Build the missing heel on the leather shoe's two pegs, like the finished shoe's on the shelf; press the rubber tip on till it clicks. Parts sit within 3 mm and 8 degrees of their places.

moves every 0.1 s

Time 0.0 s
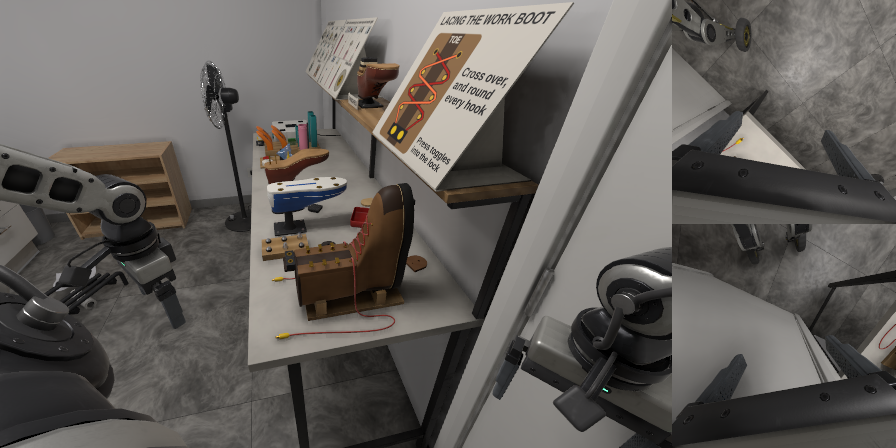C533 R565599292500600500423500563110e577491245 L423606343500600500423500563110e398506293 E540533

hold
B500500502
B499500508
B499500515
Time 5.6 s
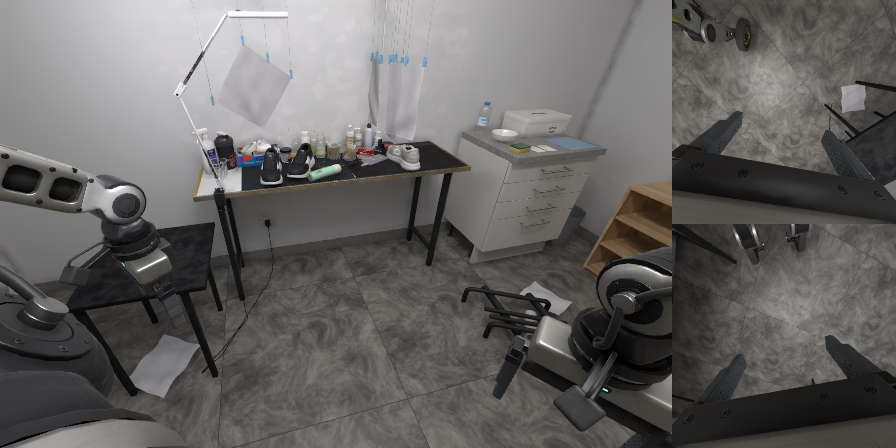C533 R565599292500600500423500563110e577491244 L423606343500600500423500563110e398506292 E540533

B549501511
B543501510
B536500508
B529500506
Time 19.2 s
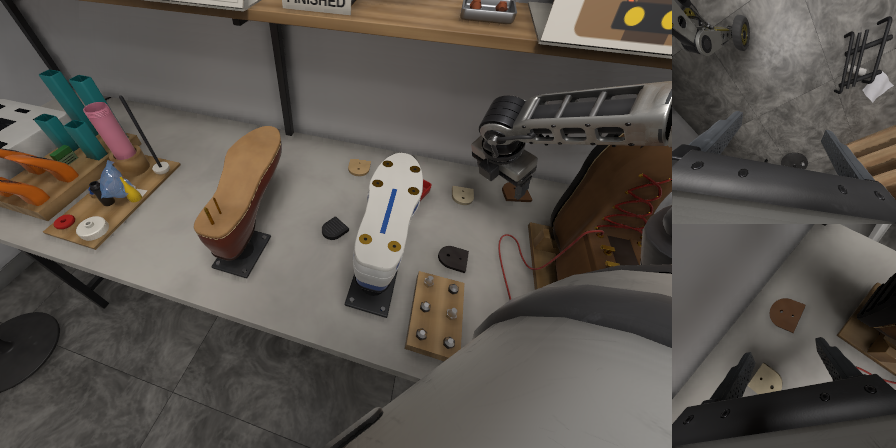C551 R595616376545586524547500412085e605534308 L367600192500600500415500447110e406499153 E468550

R527507515502535496500e477515523
R526507514501533496500
R523506512501529497500
R520507508500523498500
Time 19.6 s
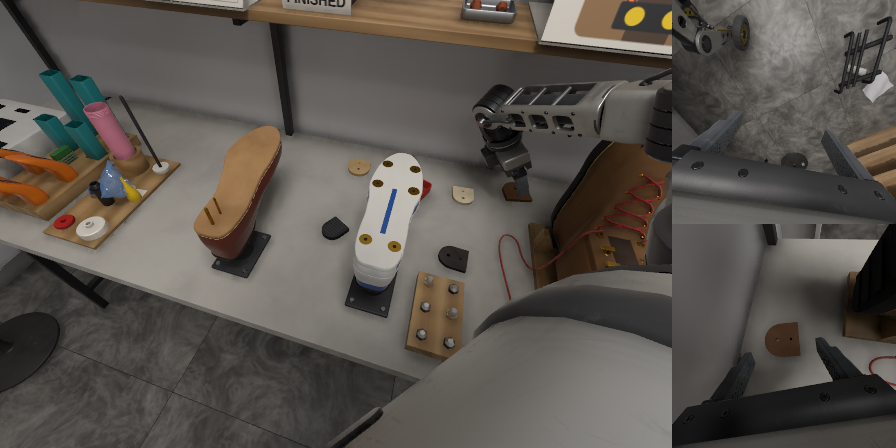C551 R605619382555583501502500400085e595541318 L367600192500600500415500447110e406499153 E468550

R514506505500515498500
R508505502500508499500
R504503501500504499500
hold
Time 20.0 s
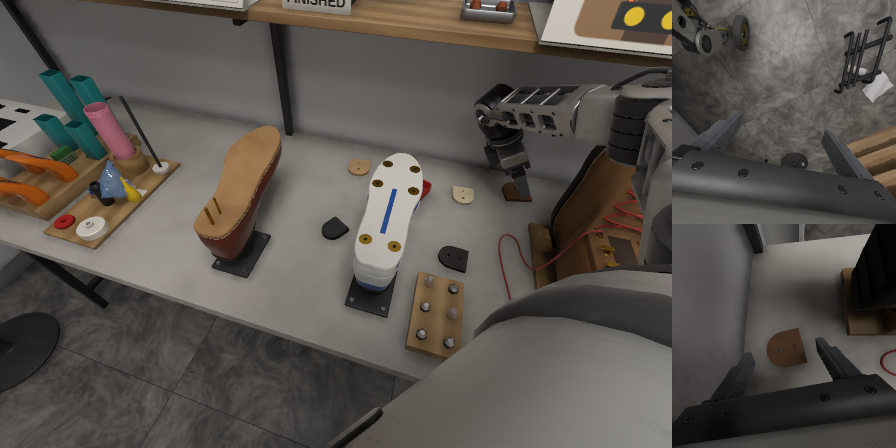C551 R609621383556582494490500400085e589545321 L367600192500600500415500447110e406499153 E468550

hold
R500500500
R501502500
R504510500500497500500
R507517501500496501500
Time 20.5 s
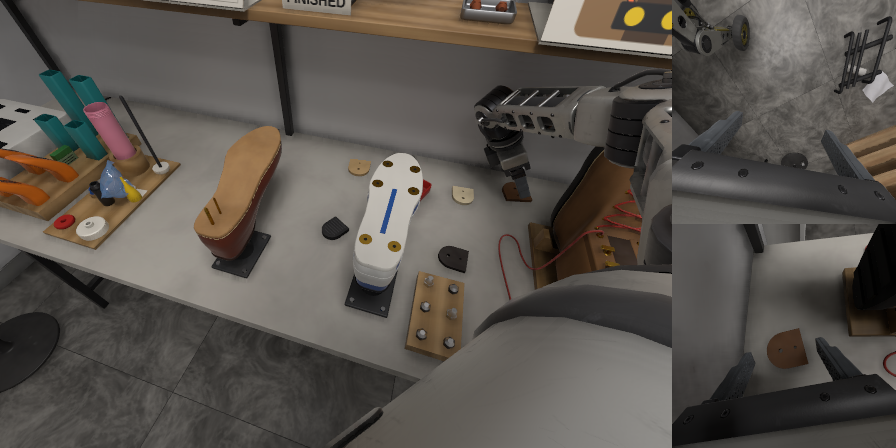C551 R609623383557582495492500400085e588546322 L367600192500600500415500447110e406499153 E468550

R507517501
R504513500501499500500
R502509500
R501505500
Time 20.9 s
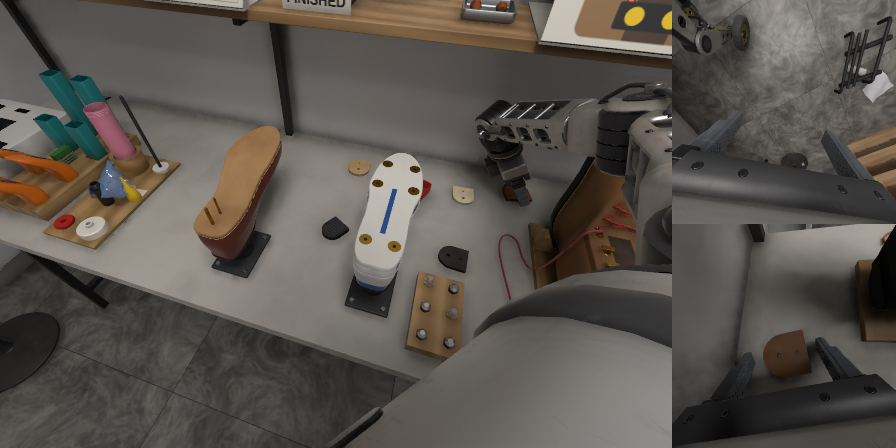C551 R611629383556583497494500400085e587549322 L367600192500600500415500447110e406499153 E468550

R501503500
hold
R500500500
hold
R500500500500500500460
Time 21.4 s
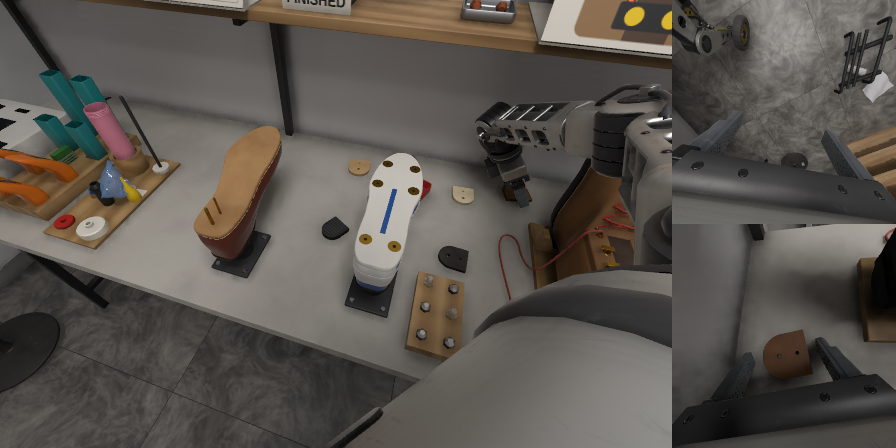C551 R612630383556583497494500400085e586549322 L367600192500600500415500447110e406499153 E468550

R500500500500500500460
R500500500500500500460
R500500500500500500490
R500499500500500500490
R498494500500500500490
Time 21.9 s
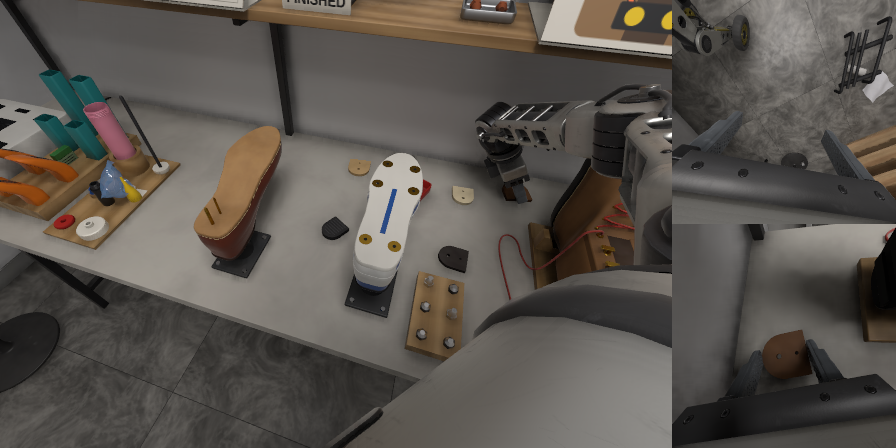C551 R612629383556583497494500400060e586549322 L367600192500600500415500447110e406499153 E468550

R497488500
R495484500
R495483501
R497489500
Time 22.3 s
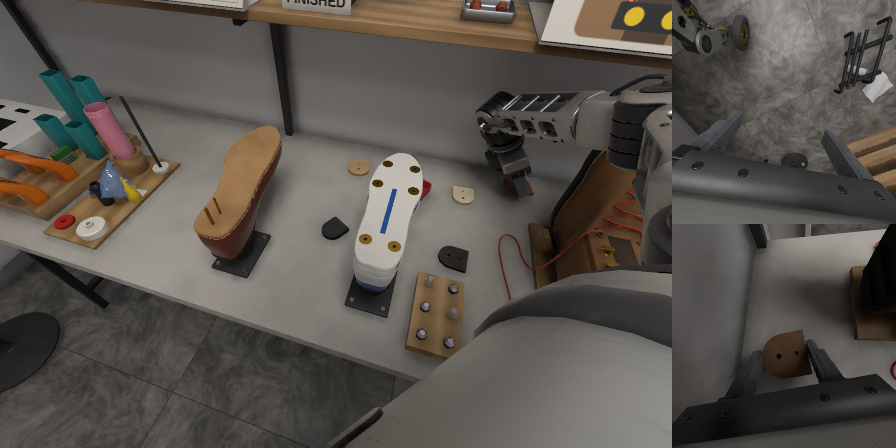C551 R610623383556583497494501400060e589546321 L367600192500600500415500447110e406499153 E468550

R499496500
hold
hold
R496497499499498499500
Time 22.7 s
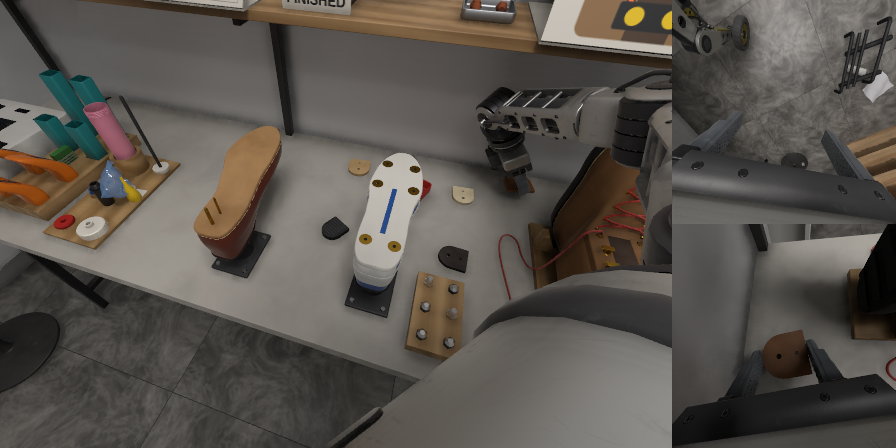C551 R609622383556583497495500400060e590545321 L367600192500600500415500447110e406499153 E468550

R492492497500495497500
R486486493500491495500
R481480490500487494500
R474474489501483492500
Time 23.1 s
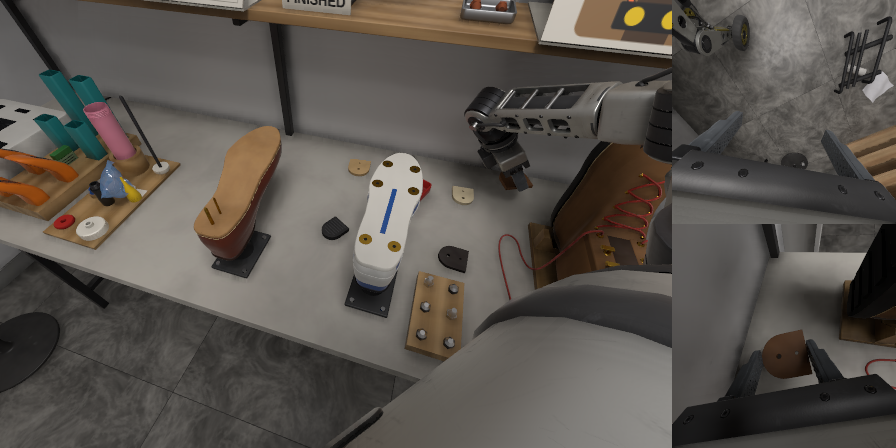C551 R602615380562578507511500401060e595541318 L367600192500600500415500447110e406499153 E468550

R470470487501481490500
R466468485502479490500
R464467485503477490500
R462466485503476491500
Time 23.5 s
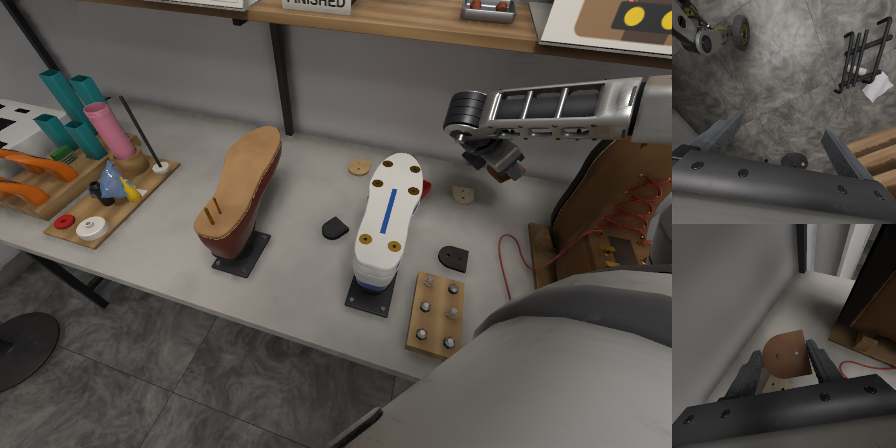C551 R588601373567567532543501409060e601536313 L367600192500600500415500447110e406499153 E468550

R461466485504475492500
R459466487504474494500
R456468488503473496500
R452470491500472499500
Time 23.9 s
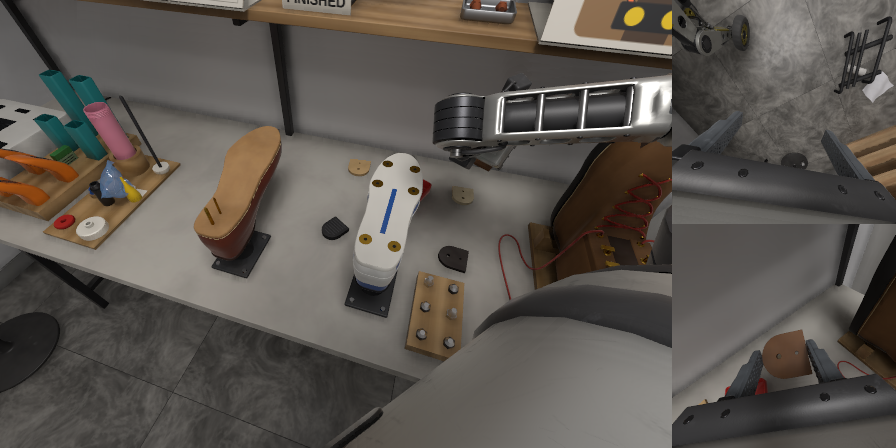C551 R569587368553561559574501433060e604534310 L367600192500600500415500447110e406499153 E468550

R450473493498471501500
R447478495494469503500
R444483497491469504500
R442487498490469504500
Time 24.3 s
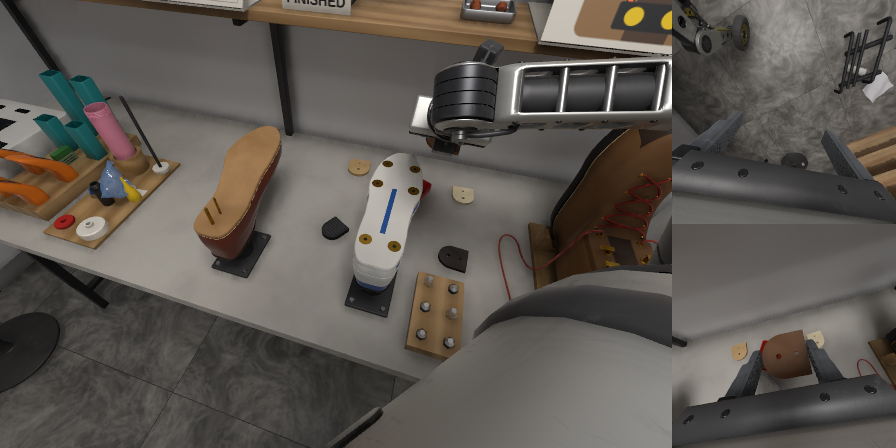C551 R546578365521569570596500472060e605532309 L367600192500600500415500447110e406499153 E468550

R440490497491469503500e491498512
R440492495493469501500e487498515
R441493493495470500500
R442495490498471500500
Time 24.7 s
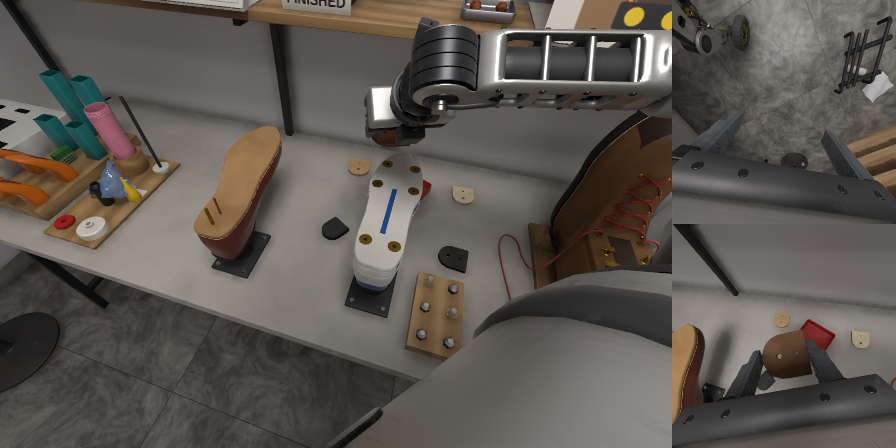C551 R524575363493575566599500512060e599532315 L367600192500600500415500447110e406499153 E468550

R442495488500471501500
R442495487501470502500
R442496486502471502500
R442498486502471502500
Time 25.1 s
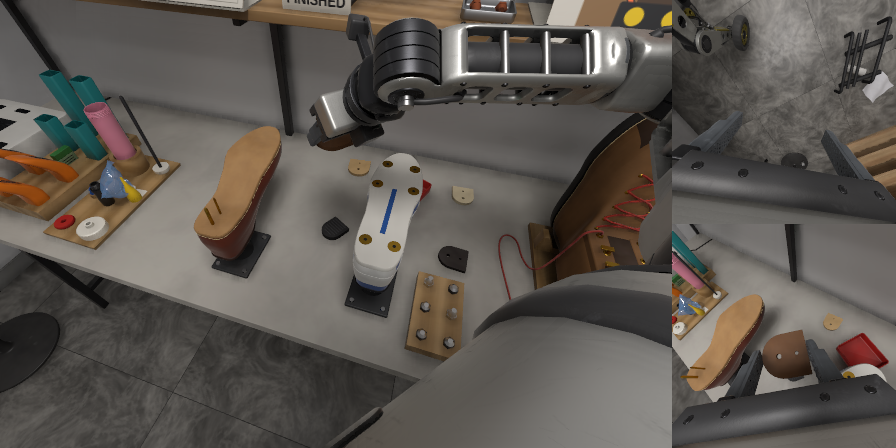C551 R495573357461573556582500557060e590534322 L367600192500600500415500447110e406499153 E468550

R443500485501471501500e475502516
R444504484500470500500e472501516
R446509484499470499500e467502516
R452517486496472495500
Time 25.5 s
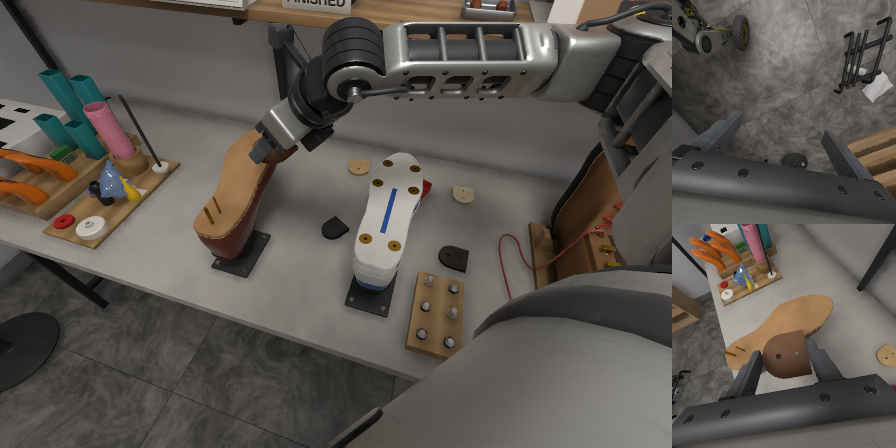C551 R472575350442575533550500587060e578534329 L367599192500600500415500447110e406498153 E468550

R460523488495476491500
R473520491496483491500
R486514495498490494500
R496506498499496497500
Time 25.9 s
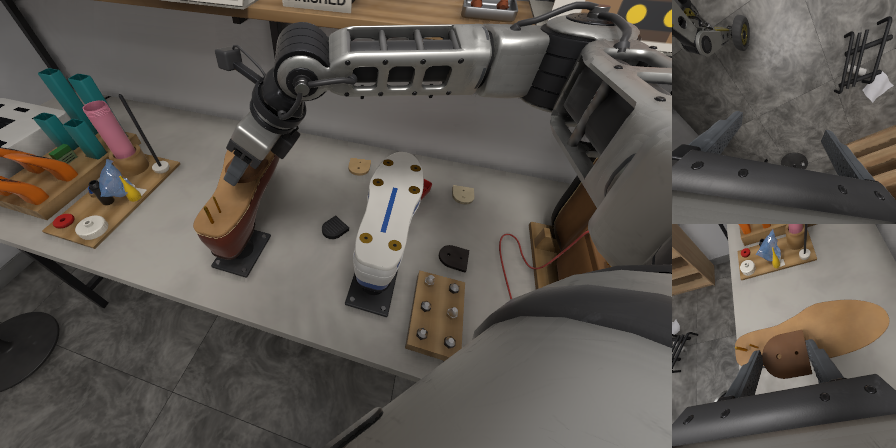C551 R462582346445582516529500596060e564535334 L367599192500600500415500447110e407499153 E468550

hold
hold
R488501486
R476502472
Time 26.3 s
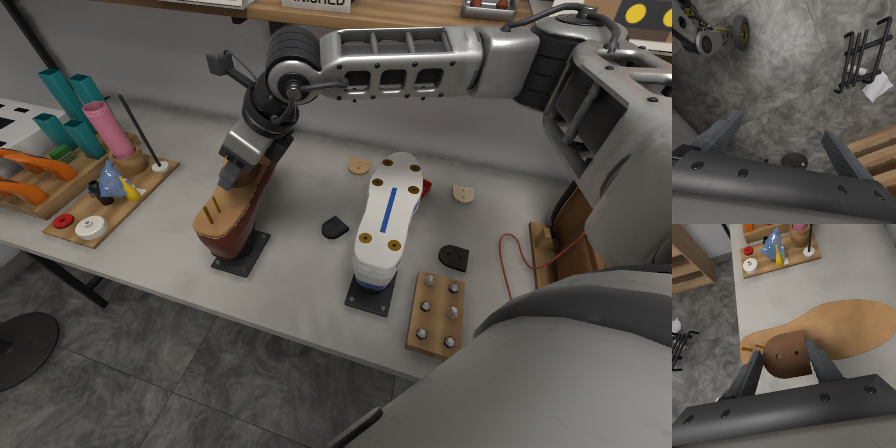C551 R458582342446582516529501596060e562536334 L367599192500600500415500447110e406499153 E468550

R474503468
R478502473
R485502482
R490501489
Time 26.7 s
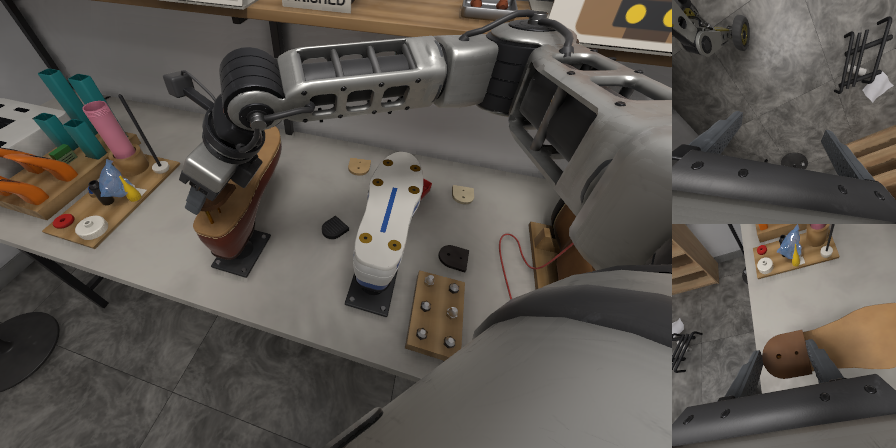C551 R450583332446583516529500596060e552537335 L367599192500600500415500447110e407499153 E468550

R495503494
R498505498
R500506500
R501507500
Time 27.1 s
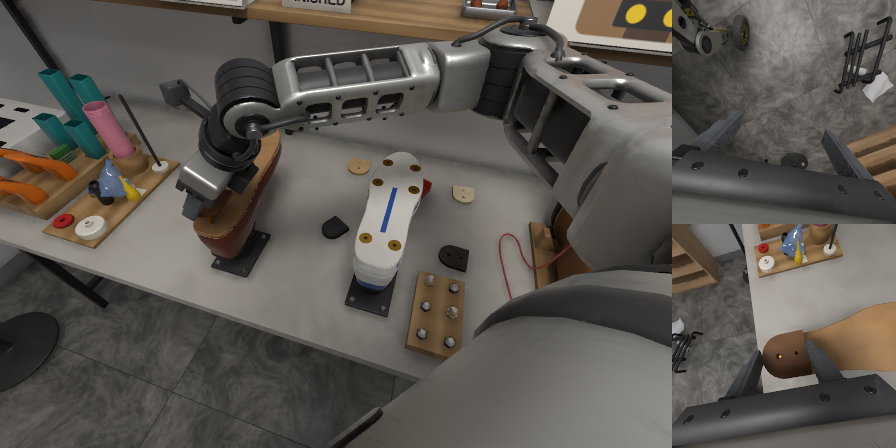C551 R449585331446582516529501596060e550538335 L367599192500600500415500447110e407499153 E468550

R501507500
R500506500
R500504500
hold
